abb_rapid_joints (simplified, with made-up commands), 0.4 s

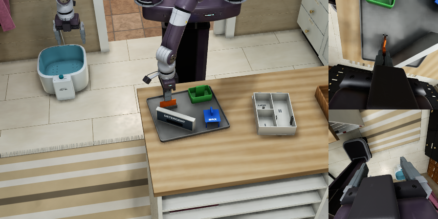R joints 67 24 23 103 0 31 -68, 204 -514 230, 0 0 -100, 0 -100 0, 94. L joints -41 68 6 73 -1 34 144, 425 -118 76, -1 0 -100, 98 20 -1, 7. Torso joints 858. Base. Camera 1766 -180 1361, -70 2 -71, 6 100 -2
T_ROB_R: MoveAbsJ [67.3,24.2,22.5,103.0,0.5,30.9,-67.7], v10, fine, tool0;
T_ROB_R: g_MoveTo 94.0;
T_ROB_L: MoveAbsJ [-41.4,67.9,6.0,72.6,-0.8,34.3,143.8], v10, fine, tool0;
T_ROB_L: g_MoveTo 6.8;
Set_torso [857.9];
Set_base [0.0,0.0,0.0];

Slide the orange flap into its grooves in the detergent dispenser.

T_ROB_R: MoveAbsJ [67.3,24.1,22.6,103.1,0.4,30.8,-67.7], v10, fine, tool0;
T_ROB_L: MoveAbsJ [-40.6,58.7,5.8,78.6,-0.7,37.8,142.8], v150, fine, tool0;
T_ROB_L: g_MoveTo 0.0;
Set_base [-0.1,0.1,0.0];
